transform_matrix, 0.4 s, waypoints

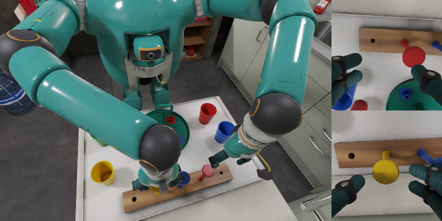R 580 -81 152, 0 0 -100, 1 100 0, 53, tips 0 -36 145, 12 35 147, -12 35 146. L 583 122 177, 0 0 -100, -1 -100 0, 59, tips 0 39 145, 12 -38 147, -12 -38 147. Base. Camera 683 -112 628, -57 20 -80, 28 96 4
right matrix: -1.000 0.005 0.003 0.580 0.005 1.000 0.004 -0.081 -0.003 0.004 -1.000 0.152; gripper: 0.053; thumb: 0.000 -0.036 0.145; index: 0.012 0.035 0.147; middle: -0.012 0.035 0.146
left matrix: 1.000 -0.005 -0.003 0.583 -0.005 -1.000 0.000 0.122 -0.003 0.000 -1.000 0.177; gripper: 0.059; thumb: 0.000 0.039 0.145; index: 0.012 -0.038 0.147; middle: -0.012 -0.038 0.147
base: 0.000 0.000 0.000

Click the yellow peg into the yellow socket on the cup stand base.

right matrix: -1.000 0.005 0.003 0.580 0.005 1.000 -0.005 -0.083 -0.003 -0.005 -1.000 0.131; gripper: 0.040; thumb: 0.000 -0.028 0.145; index: 0.012 0.027 0.147; middle: -0.012 0.028 0.146
left gripper: 0.060
